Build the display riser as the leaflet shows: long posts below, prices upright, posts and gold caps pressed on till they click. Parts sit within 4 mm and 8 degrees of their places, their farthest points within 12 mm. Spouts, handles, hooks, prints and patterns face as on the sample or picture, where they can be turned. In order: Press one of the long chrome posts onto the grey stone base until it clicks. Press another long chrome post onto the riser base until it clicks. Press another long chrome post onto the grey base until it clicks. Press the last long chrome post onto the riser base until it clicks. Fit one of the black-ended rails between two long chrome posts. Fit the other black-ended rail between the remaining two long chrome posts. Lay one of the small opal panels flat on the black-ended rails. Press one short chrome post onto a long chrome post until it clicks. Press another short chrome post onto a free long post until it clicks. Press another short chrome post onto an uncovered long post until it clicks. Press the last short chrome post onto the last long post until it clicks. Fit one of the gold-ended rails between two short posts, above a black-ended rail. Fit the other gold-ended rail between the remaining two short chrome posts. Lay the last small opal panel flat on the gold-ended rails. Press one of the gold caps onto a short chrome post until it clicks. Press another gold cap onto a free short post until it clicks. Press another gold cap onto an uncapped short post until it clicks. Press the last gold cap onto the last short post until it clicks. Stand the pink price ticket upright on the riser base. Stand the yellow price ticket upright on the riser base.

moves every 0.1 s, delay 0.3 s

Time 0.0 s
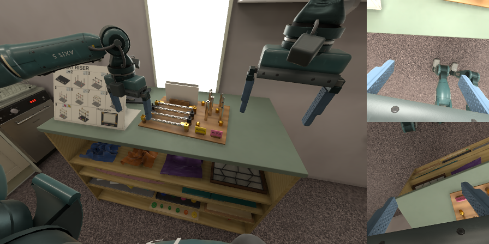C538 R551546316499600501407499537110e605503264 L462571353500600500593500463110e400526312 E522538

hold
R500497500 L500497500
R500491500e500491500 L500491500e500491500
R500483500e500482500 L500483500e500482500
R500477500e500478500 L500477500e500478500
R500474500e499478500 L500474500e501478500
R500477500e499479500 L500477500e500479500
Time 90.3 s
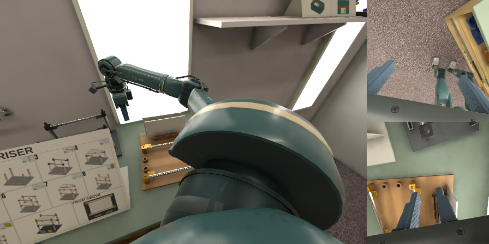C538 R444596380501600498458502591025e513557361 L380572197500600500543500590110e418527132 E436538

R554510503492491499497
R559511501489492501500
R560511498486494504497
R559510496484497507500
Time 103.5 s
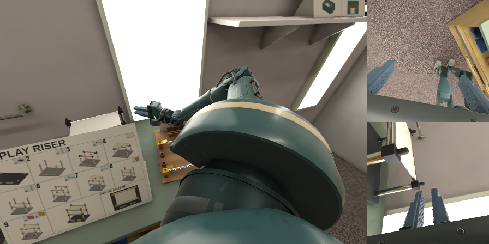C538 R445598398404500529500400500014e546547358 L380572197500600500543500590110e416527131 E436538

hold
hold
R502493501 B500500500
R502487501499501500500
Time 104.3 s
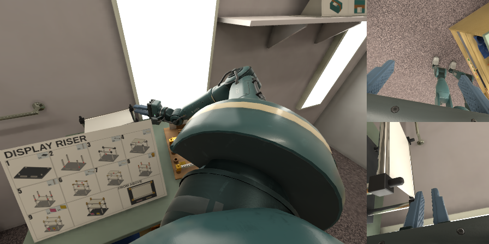C538 R445594399405501530500400501014e553546358 L380572197500600500543500590110e418527132 E436538

R555506530481517495500
R559508529480518495500
R561509526480518496500e529494479
R562509523480518497500e528495477
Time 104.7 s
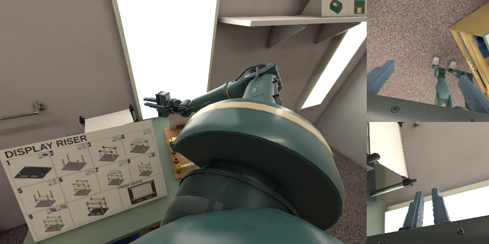C538 R462591409412514546495402522024e567541350 L380572197500600500543500590110e418527132 E436538

R564508520480518498500
R565507517480519499500
R565506514480519501500
R565505512480519502500
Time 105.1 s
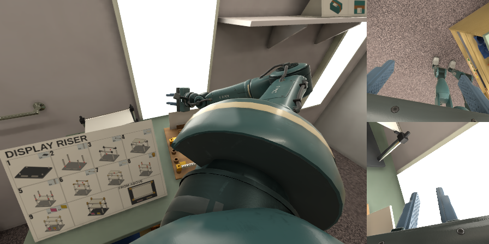C538 R489595420428536560500414551029e579539341 L380572197500600500543500590110e418527132 E436538

R567503509480520503500
R566502505479520504500
R565499503479520507500
R565497501479521509500
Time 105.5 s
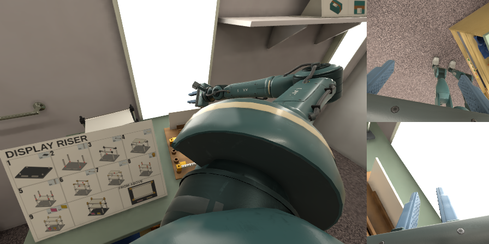C538 R518597426446554564520434572029e586536332 L380572197500600500543500590110e418527132 E436538

R564494500479522511500
R562491499480522512500
R555493499482520513500
R546499499484518513500
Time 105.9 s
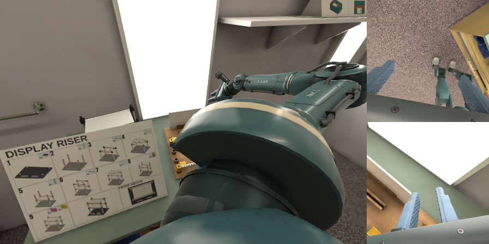C538 R547596427459569559550463579029e590534326 L380572197500600500543500590110e418527132 E436538

R531516500489513510500
R518532501494508506500
R507541501
R502542500499501500500
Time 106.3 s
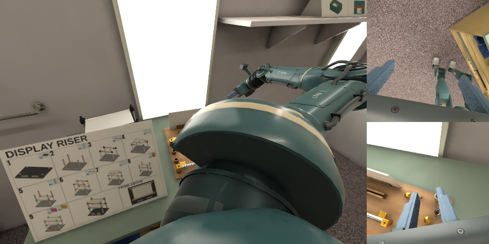C538 R569595427460576551575495566029e590536326 L380572197500600500543500590110e418527132 E436538

R500532500
R499519500
R500508500
hold
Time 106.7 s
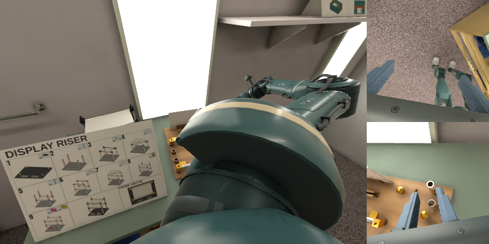C538 R572612427460577550578501562029e589545329 L380572197500600500543500590110e418527132 E436538

hold
hold
hold
R501500500
hold
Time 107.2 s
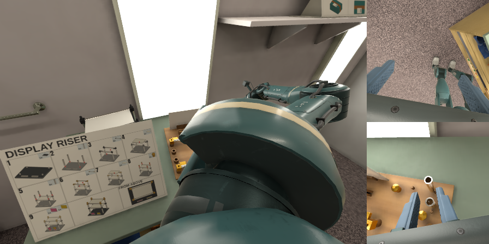C538 R572615427460577550578500562029e588546329 L380572197500600500543500590110e418527132 E436538

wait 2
R500507500
R499514500
R498521500e497516503
R498526500
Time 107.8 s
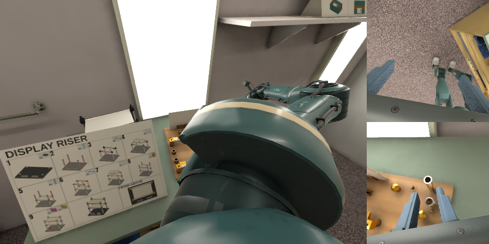C538 R573615427460577550578500562029e588547330 L380572197500600500543500590110e418527132 E436538

R499522500
R499514500
R500507500
R500502500
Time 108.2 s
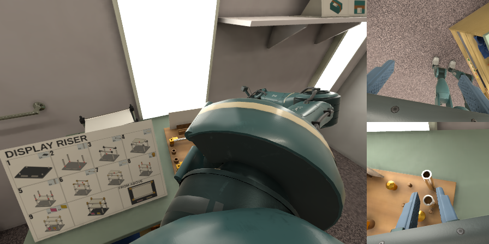C538 R572626427460577550578500562029e586554331 L380572197500600500543500590110e418527132 E436538

hold
R500500499500500500471
hold
hold
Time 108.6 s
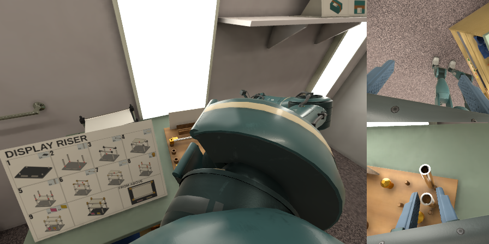C538 R572627427460577550578500562029e586555331 L380572197500600500543500590110e418527132 E436538

hold
hold
hold
hold
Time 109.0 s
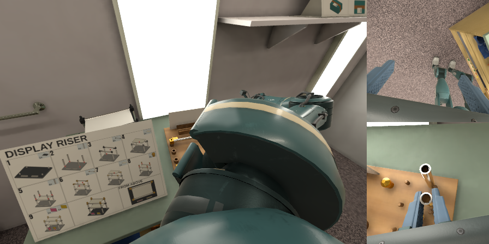C538 R572627427460577550578500562015e586555331 L380572197500600500543500590110e418527132 E436538

hold
R500496501
R500490500
R496482499499499501500
R490476498498499502500
R475474495496497505500
R461476491493495507500
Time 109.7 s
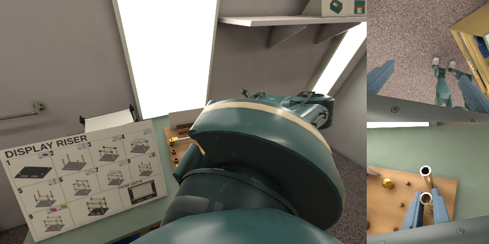C538 R572624427460577550578500562015e587552330 L380572197500600500543500590110e418527132 E436538

R449479489490493508500
R441481487488492508500
R438483485489491507500e491492512
R438484485489491506500e490494513 Le500500500
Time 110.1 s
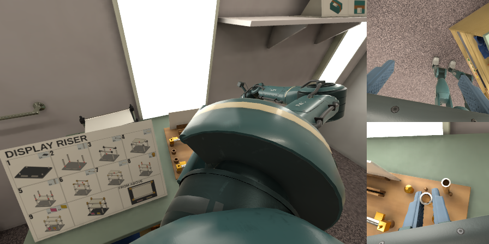C538 R559614424452577541574512566015e587544332 L380572197500600500543500590110e418527132 E436538

R438484486490492504500e486494516
R438486487491492502500
R439487487493492501500
R439487488494492500500
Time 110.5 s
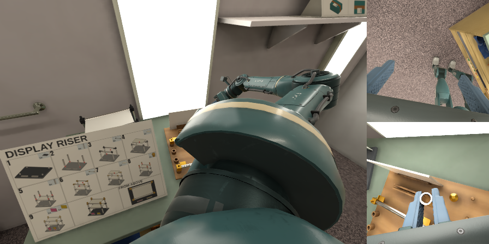C538 R532606418440578521564530571015e582540338 L380572197500600500543500590110e418527132 E436538

R440487488496492498500
R440488489498493497500
R440488489499494496500
R440487489501494495500
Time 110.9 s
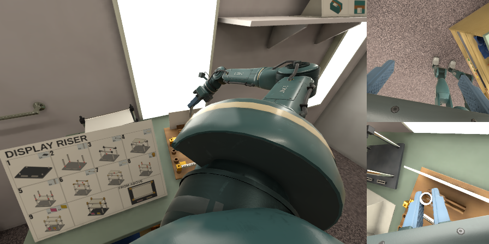C538 R505601412439579505555538575015e573538346 L380572197500600500543500590110e418527132 E436538

R441486489503495495500
R441485489504496495500
R441485488505498496500
R441486487506499496500
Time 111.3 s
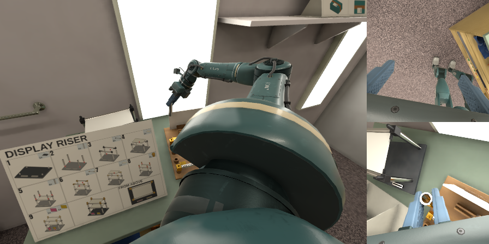C538 R479595406445583499550534580015e560541354 L380572197500600500543500590110e418527132 E436538

R441486486506500496500e459503513
R442487486506502497500e456499511
R442488486507504498500
R441490485508505499500
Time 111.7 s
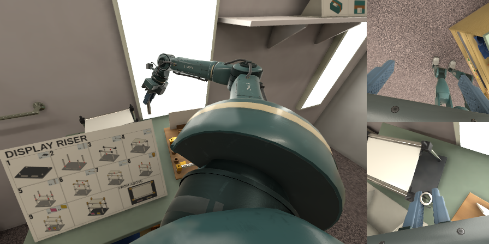C538 R453589401451587504550524584015e542544361 L380572197500600500543500590110e418526132 E436538

R440491485509506500500
R440493486510506501500
R440494485511507502500
R442495485511507504500
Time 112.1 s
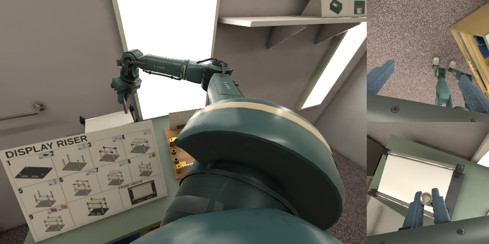C538 R423584394454587519556511582015e521544363 L380572197500600500543500590110e418527132 E436538

R449499485510506505500
R459502487508505505500e466499489
R474505492505503504500
R487505496
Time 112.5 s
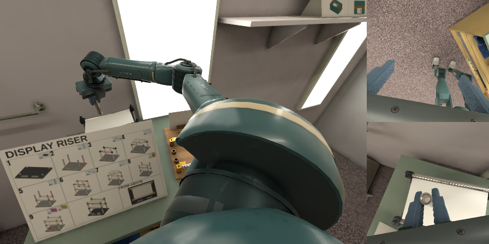C538 R401582388453581535563502577015e499544358 L380572197500600500543500590110e418527132 E436538

R496504498
hold
hold
R495501504
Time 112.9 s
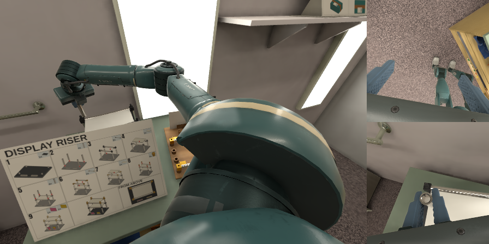C538 R391583384451577542566501575015e493543356 L380571197500600500543500590110e418526132 E436538

R490502508
R483502512
R479503515501500500500
R481504513
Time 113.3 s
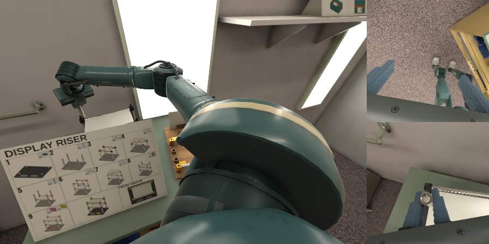C538 R389583385451577542566501575015e490543355 L380571197500600500543500590110e418526132 E436538

R486506510
R493508506
R498509502
R500511500
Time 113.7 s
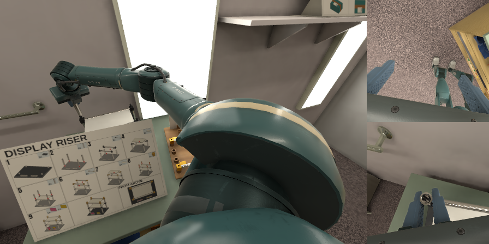C538 R381585391451577542566500575015e481544349 L380571197500600500543500590110e418526132 E436538

R500512500
R500511501
R500507500
R501504500
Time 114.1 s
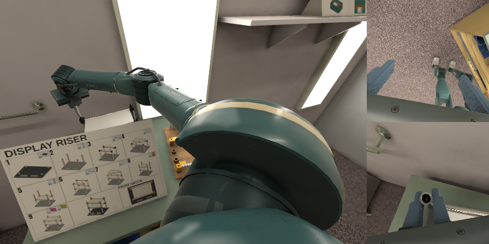C538 R380589392451576542566501575015e480547348 L380571197500600500543500590110e418526132 E436538

hold
hold
R500508501
R500512501
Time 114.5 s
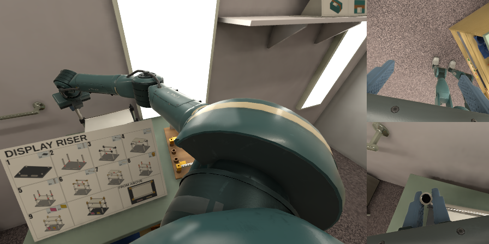C538 R380591392451576543566500575015e480547348 L380571197500600500543500590110e418527132 E436538

R501515501
R501518501
hold
hold
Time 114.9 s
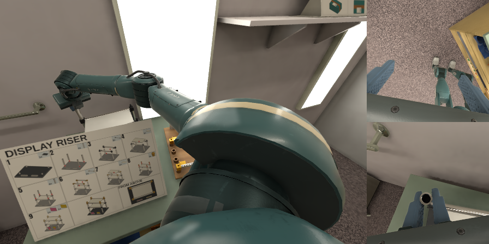C538 R380592392450575543566500575015e479548349 L380571197500600500543500590110e417527133 E436538

R500509502
R500502502
R500500501
R501500501500501500514
hold
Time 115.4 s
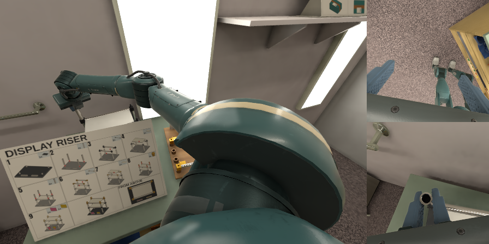C538 R380591392451576542566500575015e479547348 L380571197500600500543500590110e418527132 E436538

hold
hold
hold
hold
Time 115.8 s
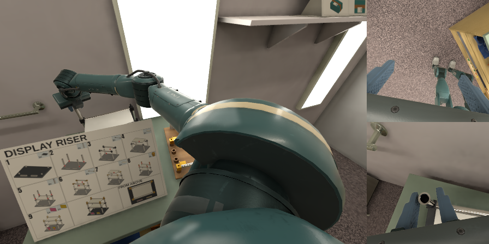C538 R380591392452576543566500575029e480547348 L380571197500600500543500590110e418526132 E436538

R500495500
R500488500
R500476500
R501467500
R509466501499500499500
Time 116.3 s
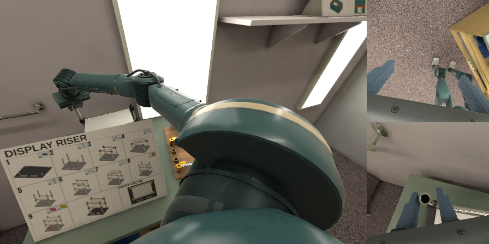C538 R380589392452576543566500575029e480546348 L380571197500600500543500590110e418526132 E436538

R519472502
R534485504499501499500
R547498505498501498500
R556507506497501498500
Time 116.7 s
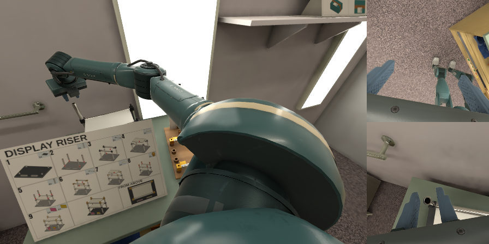C538 R384575392452577542566500575029e484540351 L380571197500600500543500590110e418526132 E436538

R559512506497501498500
R561514506497502498500
R561514506497502497500e556502508
R561513506497501497500e555500504
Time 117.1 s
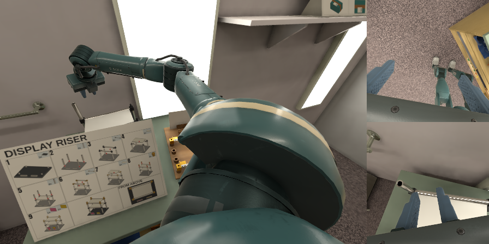C538 R407576395455579541568501574029e506541361 L380571197500600500543500590110e418527132 E436538

R561513507497501497500e554500499
R561514507497502497500
R560513506498502497500
R560513506498501498500
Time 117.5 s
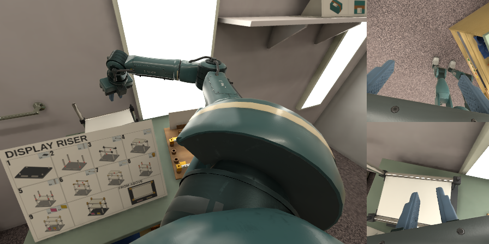C538 R434582398458582539569501572029e531542363 L380572197500600500543500590110e418527132 E436538

R560512506497501498500
R561512506497502497500
R560512506498502497500
R560512507498502498500e540498478
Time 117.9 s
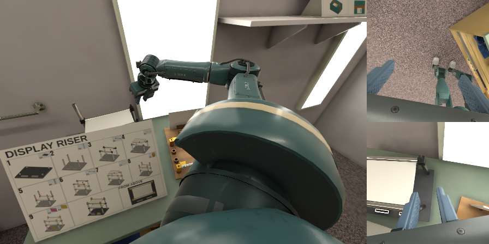C538 R460588401462585537571501570029e553542357 L380572197500600500543500590110e418527132 E436538

R560512507497502498500e537499475
R560512506497501498500e534498474
R560512506498501497500e530497474
R560512507498502497500e526498475
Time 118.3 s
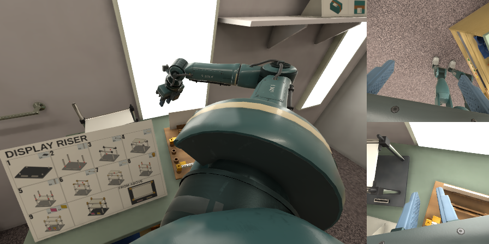C538 R487593404466587535573501568029e571540347 L380572197500600500543500590110e418527132 E436538

R560512506497502497500
R560512506498502498500
R561512507498502498500
R561512507498501497500e514504481
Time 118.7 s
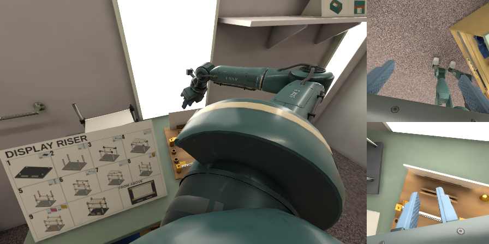C538 R514598407470590532575501567029e583540336 L380572197500600500543500590110e418527132 E436538

R560512506498501497500e511505484
R560512506497502498500e509505486
R560511506498502498500e507507490
R559512506498501497500e503507495
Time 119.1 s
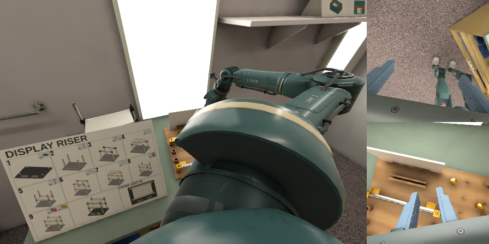C538 R540603410474592530576500565029e590540327 L380572197500600500543500590110e418527132 E436538

R557513506498501497500e501507498
R547515505498502498500e499510502
R535517503e498508504
R520515502500500498500e498506504
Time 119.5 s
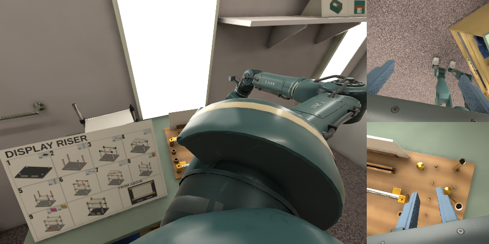C538 R566609412477593527577500563029e592543324 L380572197500600500543500590110e418527132 E436538

R508511501
R502505501
R501501500
R500500500
